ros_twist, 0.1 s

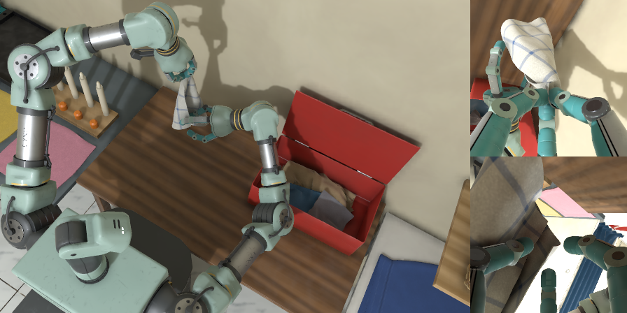R 529 84 212, -26 84 -47, -95 -30 0, 38, tips 0 -27 147, 23 13 147, -23 13 147. L 551 118 395, 37 -4 -93, 48 86 16, 0, tips 0 8 148, 5 -3 147, -5 -5 148. Base. Camera -84 -304 1232, 49 18 -85, 49 -87 10

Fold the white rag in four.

right_twist: {linear: {x: 0.000, y: 0.000, z: 0.000}, angular: {x: 0.00, y: 0.00, z: 0.00}}
right_gripper: {position: 0.038}
right_thumb: {thumb_x: 0.000, thumb_y: 0.000, thumb_z: 0.000}
right_index: {index_x: 0.000, index_y: 0.000, index_z: 0.000}
right_middle: {middle_x: 0.000, middle_y: 0.000, middle_z: 0.000}
left_twist: {linear: {x: 0.000, y: 0.000, z: 0.000}, angular: {x: 0.00, y: 0.00, z: 0.00}}
left_gripper: {position: 0.019}
left_thumb: {thumb_x: 0.000, thumb_y: 0.000, thumb_z: 0.000}
left_index: {index_x: 0.000, index_y: 0.000, index_z: 0.000}
left_middle: {middle_x: 0.000, middle_y: 0.000, middle_z: 0.000}
cmd_vel: {linear: {x: 0.000, y: 0.000}, angular: {z: 0.00}}
